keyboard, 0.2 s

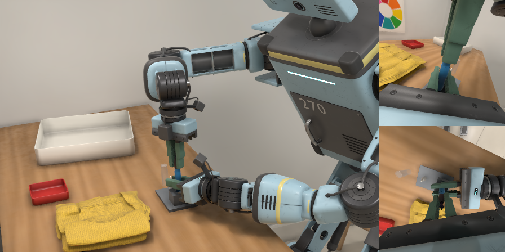R -71 620 1454, 0 100 0, 79 0 -61, 13. L -83 678 1468, -71 13 69, 70 0 71, 14. Base. Camera 739, -2 34 94, 100 6 0

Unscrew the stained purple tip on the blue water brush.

R> q22 x13 L> x14
